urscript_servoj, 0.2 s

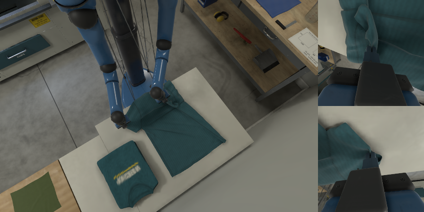R joints 20 -1 89 0 -88 -19, 408 -331 29, 0 1 -100, -1 -100 -1, 2. L joints -41 12 76 -15 -101 39, 407 11 60, 0 34 -94, -2 -94 -34, 3. Torso joints 818. Base. Camera 742 -258 1243, -25 16 -95, 53 85 0
servoj([0.3431, -0.0134, 1.5540, 0.0052, -1.5436, -0.3293]) # right
rq_move(248) # right
servoj([-0.7113, 0.2178, 1.3225, -0.2704, -1.7650, 0.6731]) # left
rq_move(248) # left
set_torso([0.818])
set_base([0.000, 0.000, 0.0000])

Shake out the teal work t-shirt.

rq_move(255) # right
servoj([-0.7164, 0.2294, 1.2611, -0.2689, -1.7177, 0.6912]) # left
rq_move(255) # left
